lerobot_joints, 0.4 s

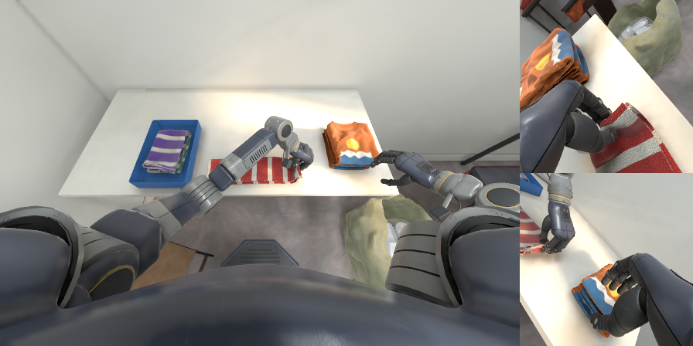R joints -55 -53 90 106 103 -64 -59, 358 -388 175, 32 19 -93, 81 46 38, 45, tips 15 17 124, 21 77 126, 4 76 125, -12 76 122, -28 79 109. L joints -18 43 -34 59 46 -73 -47, 449 -157 48, 0 7 -100, 2 100 7, 4, tips 14 -34 125, 21 -54 126, 4 -53 127, -13 -47 122, -28 -49 109. Torso joints 624. Base. Head 0 62. Camera 97 -2 666, 47 0 -88, 0 -100 0
{"right_j1.pos": -55.4, "right_j2.pos": -52.9, "right_j3.pos": 90.4, "right_j4.pos": 105.8, "right_j5.pos": 102.8, "right_j6.pos": -64.4, "right_j7.pos": -59.2, "right_grip.pos": 47, "right_thumb_x.pos": 14.9, "right_thumb_y.pos": 17.0, "right_thumb_z.pos": 124.5, "right_index_x.pos": 21.1, "right_index_y.pos": 76.8, "right_index_z.pos": 125.7, "right_middle_x.pos": 3.7, "right_middle_y.pos": 76.5, "right_middle_z.pos": 125.4, "right_ring_x.pos": -12.4, "right_ring_y.pos": 76.3, "right_ring_z.pos": 121.6, "right_little_x.pos": -27.6, "right_little_y.pos": 78.9, "right_little_z.pos": 109.2, "left_j1.pos": -17.8, "left_j2.pos": 42.6, "left_j3.pos": -33.6, "left_j4.pos": 59.4, "left_j5.pos": 45.6, "left_j6.pos": -72.9, "left_j7.pos": -47.0, "left_grip.pos": 5, "left_thumb_x.pos": 13.8, "left_thumb_y.pos": -34.0, "left_thumb_z.pos": 124.8, "left_index_x.pos": 21.1, "left_index_y.pos": -53.9, "left_index_z.pos": 126.2, "left_middle_x.pos": 3.6, "left_middle_y.pos": -53.1, "left_middle_z.pos": 126.5, "left_ring_x.pos": -13.1, "left_ring_y.pos": -47.3, "left_ring_z.pos": 121.9, "left_little_x.pos": -27.5, "left_little_y.pos": -49.0, "left_little_z.pos": 109.3, "t1.pos": 623.6, "forward.pos": 0.0, "left.pos": 0.0, "turn_left.pos": 0.0, "pan.pos": -0.1, "tilt.pos": 61.9}

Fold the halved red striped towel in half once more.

{"right_j1.pos": -55.3, "right_j2.pos": -52.9, "right_j3.pos": 90.4, "right_j4.pos": 105.9, "right_j5.pos": 102.7, "right_j6.pos": -64.4, "right_j7.pos": -59.1, "right_grip.pos": 47, "right_thumb_x.pos": 14.9, "right_thumb_y.pos": 16.7, "right_thumb_z.pos": 124.8, "right_index_x.pos": 21.1, "right_index_y.pos": 76.8, "right_index_z.pos": 125.9, "right_middle_x.pos": 3.9, "right_middle_y.pos": 75.7, "right_middle_z.pos": 125.1, "right_ring_x.pos": -12.4, "right_ring_y.pos": 76.5, "right_ring_z.pos": 121.6, "right_little_x.pos": -27.6, "right_little_y.pos": 78.1, "right_little_z.pos": 109.3, "left_j1.pos": -17.0, "left_j2.pos": 42.2, "left_j3.pos": -33.4, "left_j4.pos": 61.0, "left_j5.pos": 45.6, "left_j6.pos": -74.0, "left_j7.pos": -46.6, "left_grip.pos": 0, "left_thumb_x.pos": 17.0, "left_thumb_y.pos": -54.1, "left_thumb_z.pos": 118.1, "left_index_x.pos": 20.4, "left_index_y.pos": -42.0, "left_index_z.pos": 121.5, "left_middle_x.pos": 3.9, "left_middle_y.pos": -46.4, "left_middle_z.pos": 122.7, "left_ring_x.pos": -12.9, "left_ring_y.pos": -46.5, "left_ring_z.pos": 121.6, "left_little_x.pos": -27.7, "left_little_y.pos": -49.3, "left_little_z.pos": 109.2, "t1.pos": 623.7, "forward.pos": 0.0, "left.pos": 0.0, "turn_left.pos": 0.0, "pan.pos": -0.1, "tilt.pos": 61.9}
